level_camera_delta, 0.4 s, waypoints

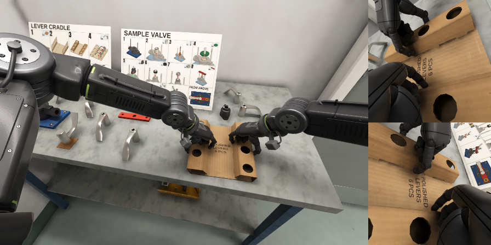R 193 446 349, 6 100 -6, -72 9 69, 44, tips 10 0 99, 12 77 100, 5 36 62, -8 34 55, -18 33 50. L 51 453 346, -11 99 -3, -93 -12 -33, 43, tips 11 -1 100, 12 -77 100, 5 -36 62, -9 -34 55, -18 -33 50. Base. Camera 1348, 0 69 73, 100 0 0

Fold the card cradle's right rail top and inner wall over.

R498507501496500497485t505504500i499498500m500500500r500500500l500500499 L505502499499500501485t502497500i500505501m499500501l500500500 B500500500
